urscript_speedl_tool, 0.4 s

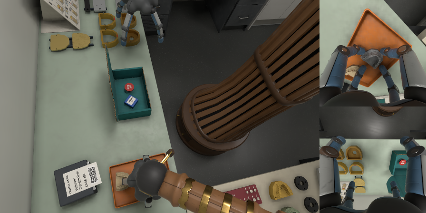R -16 591 626, 0 100 0, -54 0 -84, 195, tips 0 -110 179, 110 0 179, 0 109 179, -110 0 179. L 41 757 18, 0 100 0, 100 0 8, 68, tips 0 44 179, 44 0 179, 1 -43 178, -44 0 178. Base. Camera 1624, 11 91 40, 99 -12 0

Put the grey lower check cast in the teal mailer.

speedl(in_tool([0.000, -0.001, 0.000, 0.00, 0.00, 0.00]), a=5) # right
rq_move(1) # right
set_thumb([0.000, 0.000, 0.000]) # right
set_index([0.000, 0.000, 0.000]) # right
set_middle([0.000, 0.000, 0.000]) # right
set_ring([0.000, 0.000, 0.000]) # right
speedl(in_tool([0.000, -0.001, 0.007, 0.00, 0.00, 0.00]), a=5) # left
rq_move(167) # left
set_thumb([0.000, 0.000, 0.000]) # left
set_index([0.000, 0.000, 0.000]) # left
set_middle([0.000, 0.000, 0.000]) # left
set_ring([0.000, 0.000, 0.000]) # left
set_base([0.000, 0.000, 0.000])
